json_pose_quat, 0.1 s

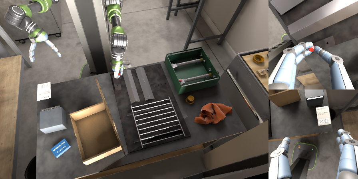R 372 -143 219, 48 13 -87, 26 -97 0, 126, tips 0 -75 146, 12 74 147, -12 74 147. L 376 260 79, -4 1 -100, 98 -21 -5, 3, tips 0 9 145, 12 -10 145, -12 -11 146. Base. Camera 1009 386 982, -50 -2 -86, -5 100 0
{"right": {"position": [0.372, -0.143, 0.219], "rotation": [0.033, -0.958, -0.125, -0.257], "gripper": 0.126, "thumb": [0.000, -0.075, 0.146], "index": [0.012, 0.074, 0.147], "middle": [-0.012, 0.074, 0.147]}, "left": {"position": [0.376, 0.260, 0.079], "rotation": [0.019, -0.778, -0.628, 0.012], "gripper": 0.003, "thumb": [0.000, 0.009, 0.145], "index": [0.012, -0.010, 0.145], "middle": [-0.012, -0.011, 0.146]}, "base": [0.000, 0.000, 0.000]}

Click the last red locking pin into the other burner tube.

{"right": {"position": [0.373, -0.143, 0.219], "rotation": [0.033, -0.958, -0.125, -0.256]}, "left": {"position": [0.381, 0.324, 0.106], "rotation": [0.048, -0.760, -0.647, 0.031], "gripper": 0.000, "thumb": [0.000, -0.001, 0.140], "index": [0.012, -0.003, 0.143], "middle": [-0.012, 0.000, 0.142]}}
